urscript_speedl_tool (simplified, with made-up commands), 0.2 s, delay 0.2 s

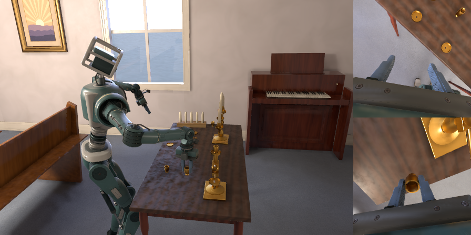R 32 763 1286, -1 100 0, 92 1 -39, 29. L -249 693 2079, 39 91 13, 33 -1 -94, 73. Base. Camera 930, -1 34 94, 100 3 0

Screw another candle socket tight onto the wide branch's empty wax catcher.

right: speedl(in_tool([-0.121, 0.182, -0.099, -0.02, -0.02, -0.53]), a=5)
right: rq_move(255)
left: speedl(in_tool([0.000, 0.000, 0.000, 0.00, 0.00, 0.00]), a=5)
left: rq_move(85)
set_base([0.000, 0.000, 0.00])
